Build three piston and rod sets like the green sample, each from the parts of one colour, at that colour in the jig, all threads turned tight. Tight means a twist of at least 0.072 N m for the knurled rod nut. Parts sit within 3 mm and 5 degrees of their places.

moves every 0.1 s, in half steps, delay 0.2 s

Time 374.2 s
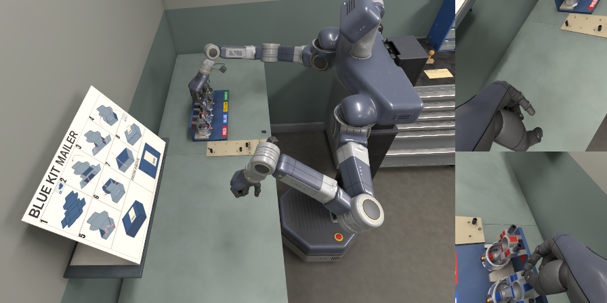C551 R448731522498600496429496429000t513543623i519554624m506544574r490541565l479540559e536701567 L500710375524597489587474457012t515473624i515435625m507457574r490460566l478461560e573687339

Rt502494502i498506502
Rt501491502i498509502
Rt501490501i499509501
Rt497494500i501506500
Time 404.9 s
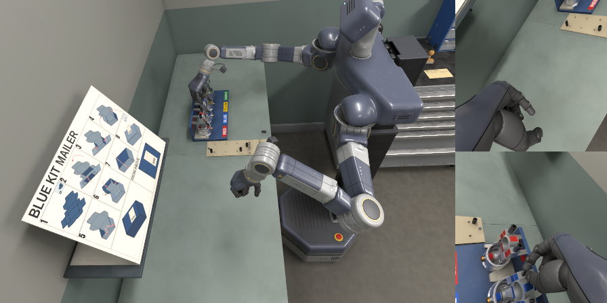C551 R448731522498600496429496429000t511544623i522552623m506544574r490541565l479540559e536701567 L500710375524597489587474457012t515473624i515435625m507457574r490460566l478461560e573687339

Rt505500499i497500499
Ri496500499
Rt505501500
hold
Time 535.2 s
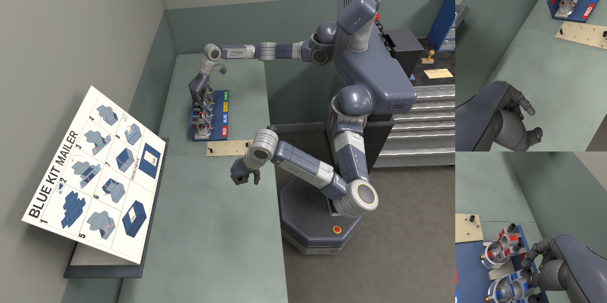C551 R448731522498600500426498432000t505541625i526556625m507545574r491541565l479540559e533703573 L500710387523597489586474457012t515473624i515435625m507457574r490460566l478461560e573687351

Ri498497499
Rt507503499i497497498
Rt508503499i496496498
Rt509503498i496496498
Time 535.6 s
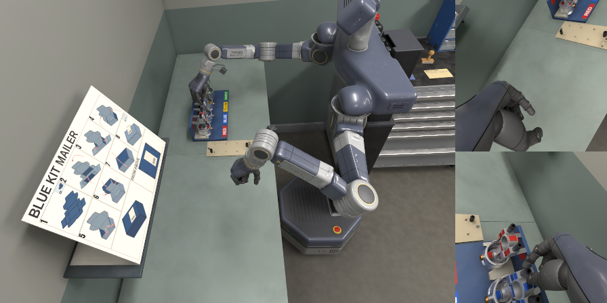C551 R448731522498600500426498432000t506540625i523557626m507545574r491541565l479540559e533703573 L500710387523597489586474457012t515473624i515435625m507457574r490460566l478461560e573687351

Rt509504498i496495498
hold
Rt507506498
Rt503499500i498502500
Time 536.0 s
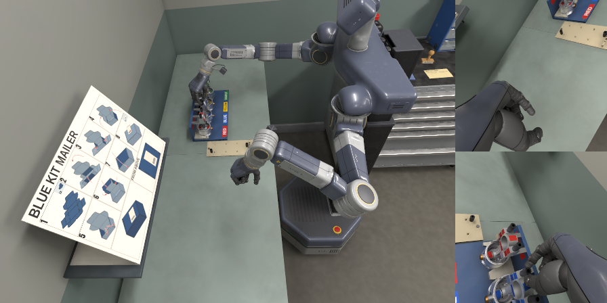C551 R448731522498600500426498432000t511537625i518559626m507545574r491541565l479540559e533703573 L500710387523597489586474457012t515473624i515435625m507457574r490460566l478461560e573687351

Rt503496500i499505500
Rt501495500i499505500
Rt497497500i503504500
Rt491501500i508500500
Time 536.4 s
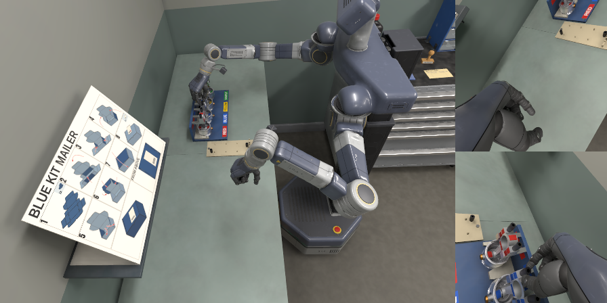C551 R448731522498600500426498432003t515535625i515561625m507545574r491541565l479540559e533703574 L500710387523597489586474457012t515473624i515435625m507457574r490460566l478461560e573687351

Rt488505500i511496500
Rt490506500i510494500
Rt497507500i504494500
Rt503508499i498493499
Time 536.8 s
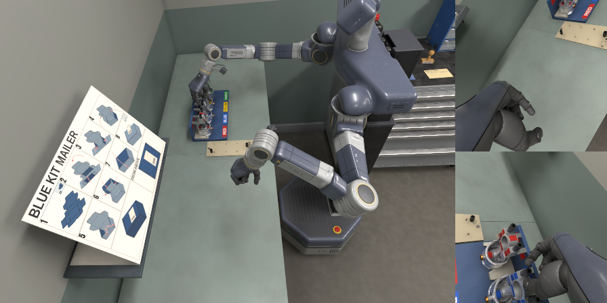C551 R448731522498600500426498432006t507533625i523563626m507545574r491541565l479540559e533703573 L500710387523597489586474457012t515473624i515435625m507457574r490460566l478461560e573687351

Rt507509499i495492498
Rt507505500i496495499
Rt506503500i497496499
Ri497496499
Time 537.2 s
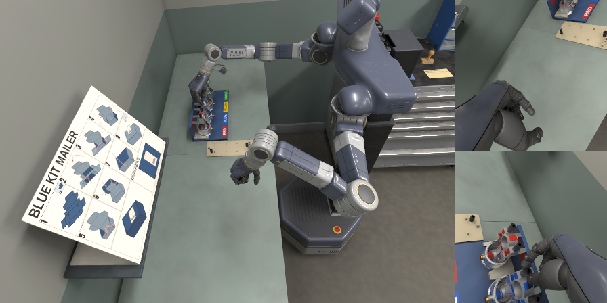C551 R448731522498600500426498432000t505541625i525556625m507545574r491541565l479540559e533703573 L500710387523597489586474457012t515473624i515435625m507457574r490460566l478461560e573687351

Rt507503499
Ri496496498
Rt508503498i496496498
Rt508504498i495496498
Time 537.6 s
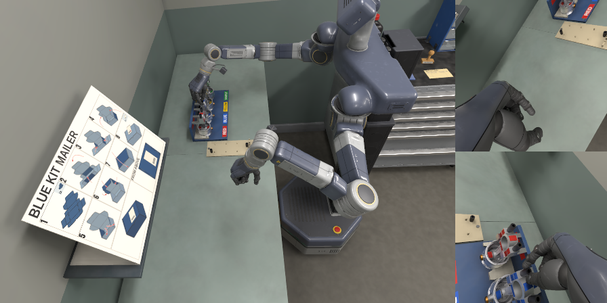C551 R448731522498600500426498432000t507540625i523557626m507545574r491541565l479540559e533703573 L500710387523597489586474457012t515473624i515435625m507457574r490460566l478461560e573687351

Rt508505498
Rt508506498
Rt504499500i498501500
Rt503497500i499504500
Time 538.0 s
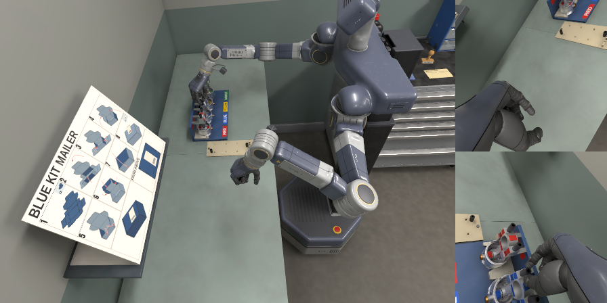C551 R448731522498600500426498432000t511537625i518559626m507545574r491541565l479540559e533703573 L500710387523597489586474457012t515473624i515435625m507457574r490460566l478461560e573687351

Rt502496500i499506500
Rt499497500i502504500
Rt493499500i506501500
Rt489503500i510497500
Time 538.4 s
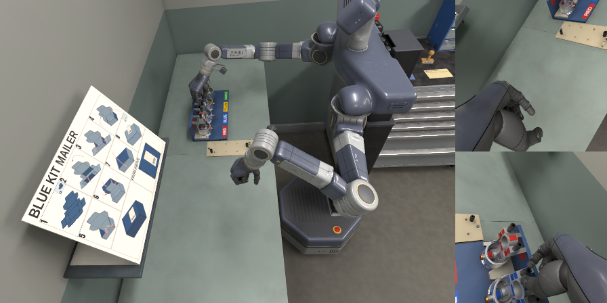C551 R448731522498600500426498432005t516534625i515562626m507545574r491541565l479540559e533703574 L500710387523597489586474457012t515473624i515435625m507457574r490460566l478461560e573687351

Rt488506500i510495500
Rt494507500i506494500
Rt500507499i500493499
Rt506508499i496492498
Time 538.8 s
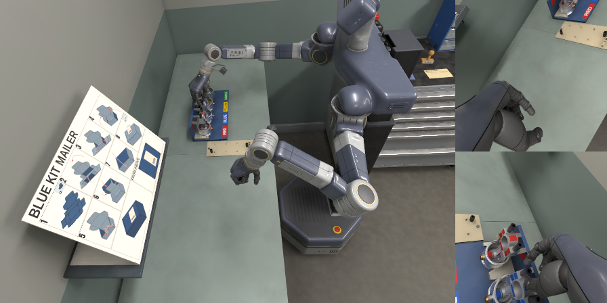C551 R448731522498600500426498432004t505534625i525562626m507545574r491541565l479540559e533703573 L500710387523597489586474457012t515473624i515435625m507457574r490460566l478461560e573687351

Rt507508499i496493498
Rt506503500i497496499
Rt506503500
Rt506502499i497497498
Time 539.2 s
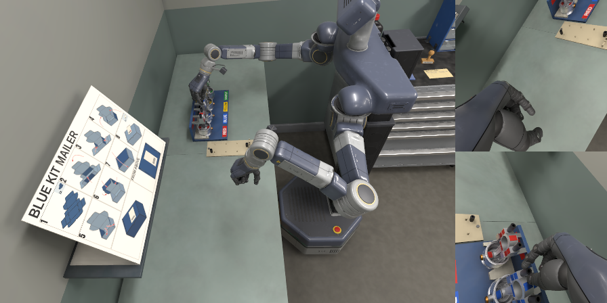C551 R448731522498600500426498432000t505541625i525556625m507545574r491541565l479540559e533703573 L500710387523597489586474457012t515473624i515435625m507457574r490460566l478461560e573687351

Rt507502499i496497498
Rt508503498i496496498
Rt508504499i496496499
Rt508505498i496495498
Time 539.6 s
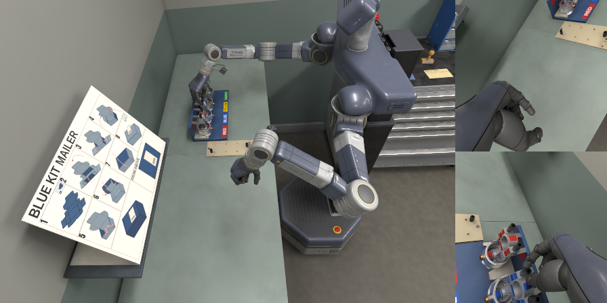C551 R448731522498600500426498432000t507539625i522558625m507545574r491541565l479540559e533703573 L500710387523597489586474457012t515473624i515435625m507457574r490460566l478461560e573687351

Rt508506498
Ri499494498
Rt504498500i499503500
Rt502495500i499506500
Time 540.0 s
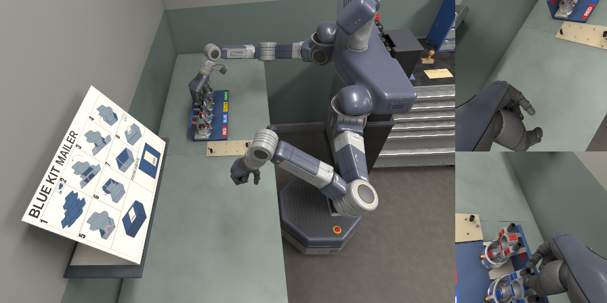C551 R448731522498600500426498432000t512537625i516559625m507545574r491541565l479540559e533703573 L500710387523597489586474457012t515473624i515435625m507457574r490460566l478461560e573687351

Ri500505500
Rt496498500i504503500
Rt490502500i509499500
Rt488505500i511495500
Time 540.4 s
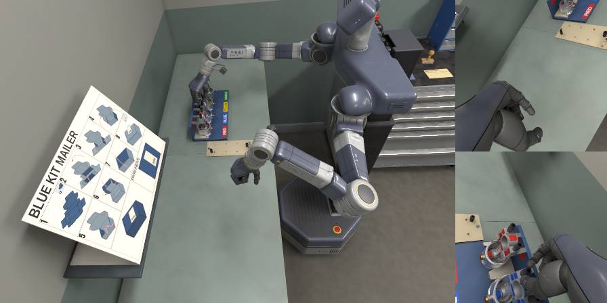C551 R448731522498600500426498432005t515533625i515563625m507545574r491541565l479540559e533703573 L500710387523597489586474457012t515473624i515435625m507457574r490460566l478461560e573687351

Rt491507500i508494500
Rt498507500i503494500
Rt504508499i498493499
Rt507508499i495492499
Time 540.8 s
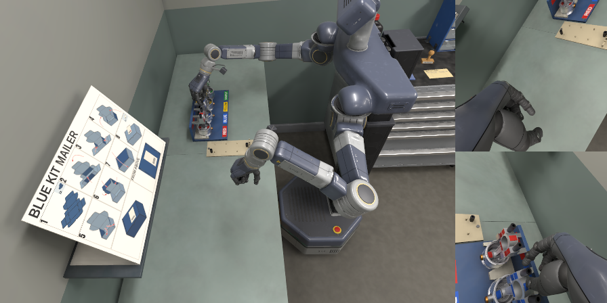C551 R448731522498600500426498432002t503536625i527560625m507545574r491541565l479540559e533703573 L500710387523597489586474457012t515473624i515435625m507457574r490460566l478461560e573687351

Rt507504500i496495499
Ri497496499
Rt506503499i497496498
Rt507503499i497497498
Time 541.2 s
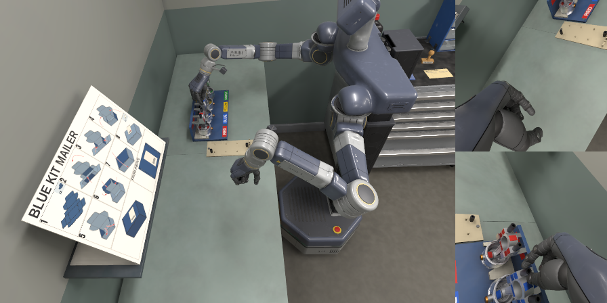C551 R448731522498600500426498432000t506541625i524556626m507545574r491541565l479540559e533703573 L500710387523597489586474457012t515473624i515435625m507457574r490460566l478461560e573687351

Rt508503498i496497498
Rt508504498i496496498
Rt508505498i496495498
Rt508506498i497495498
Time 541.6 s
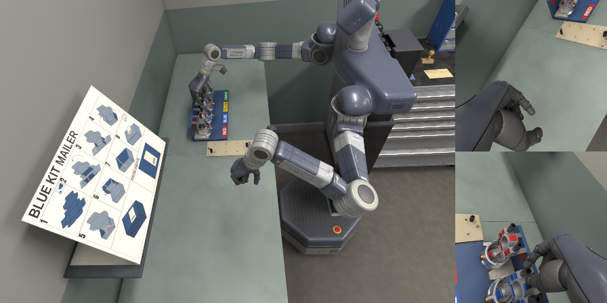C551 R448731522498600500426498432000t508539625i521558626m507545574r491541565l479540559e533703573 L500710387523597489586474457012t515473624i515435625m507457574r490460566l478461560e573687351

hold
Rt504499500i498502500
Rt503496500i499505500
Rt502495500i499505500
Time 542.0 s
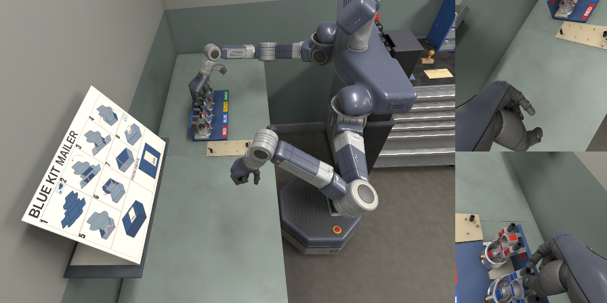C551 R448731522498600500426498432001t514536625i516559625m507545574r491541565l479540559e533703574 L500710387523597489586474457012t515473624i515435625m507457574r490460566l478461560e573687351

Rt498497500i502503500
Rt492500500i507500500
Rt488504500i511497500
Rt489506500i510495500
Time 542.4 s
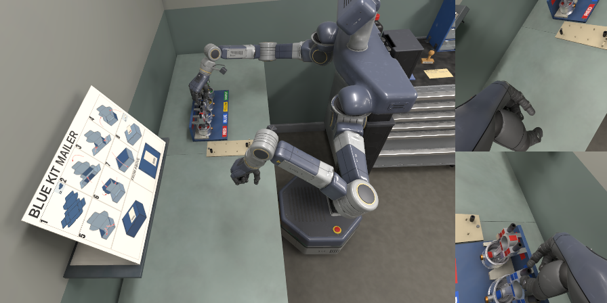C551 R448731522498600500426498432007t516532625i516564625m507545574r491541565l479540559e533703573 L500710387523597489586474457012t515473624i515435625m507457574r490460566l478461560e573687351

Rt495507500i505494500
Rt501508499i499493499
Rt506508499i496492498
R503500500t508505500i496494499
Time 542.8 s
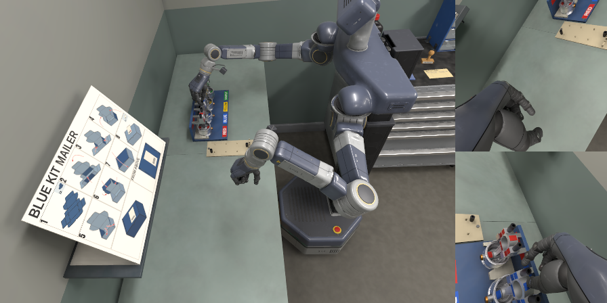C551 R448731522498600500426498432002t503536625i527560626m507545574r491541565l479540559e533703573 L500710387523597489586474457012t515473624i515435625m507457574r490460566l478461560e573687351

Ri497496499
Rt506503500i497496499
Rt506503499i497497499
Rt507503498i496497498
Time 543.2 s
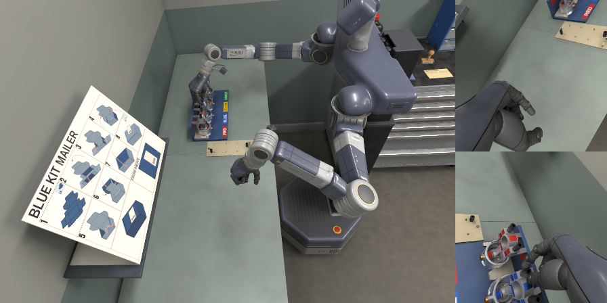C551 R448731522498600500426498432000t506541625i524556626m507545574r491541565l479540559e533703573 L500710387523597489586474457012t515473624i515435625m507457574r490460566l478461560e573687351

Rt508503498i496496498
Rt509504498i496496498
Ri497495498
Rt508506498
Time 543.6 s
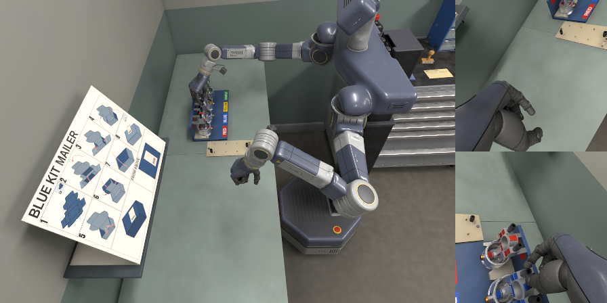C551 R448731522498600500426498432000t508538624i520558626m507545574r491541565l479540559e533703573 L500710387523597489586474457012t515473624i515435625m507457574r490460566l478461560e573687351

Rt505500500i498501500
Rt503498500i498504500
R503498500t503496500i499506500
Rt500496500i500504500
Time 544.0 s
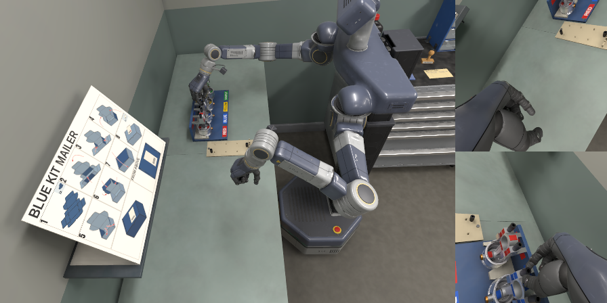C551 R448731522498600500426498432001t513536625i516559625m507545574r491541565l479540559e533703573 L500710387523597489586474457012t515473624i515435625m507457574r490460566l478461560e573687351

Rt495498500i505502500
Rt490502500i510498500
Rt488506500i511495500
Rt492507500i507494500
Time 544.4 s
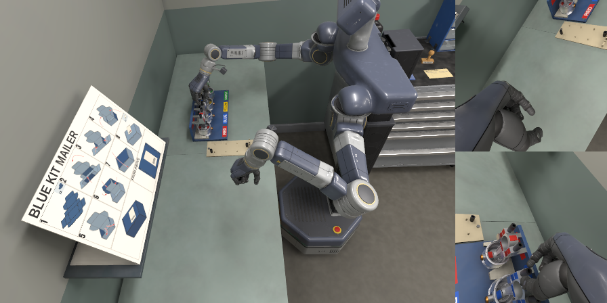C551 R448731522498600500426498432008t514532625i517564625m507545574r491541565l479540559e533703573 L500710387523597489586474457012t515473624i515435625m507457574r490460566l478461560e573687351

Rt499507500i501493500
Rt505508499i497492499
Rt507508499i495492498
Rt506504500i496496499
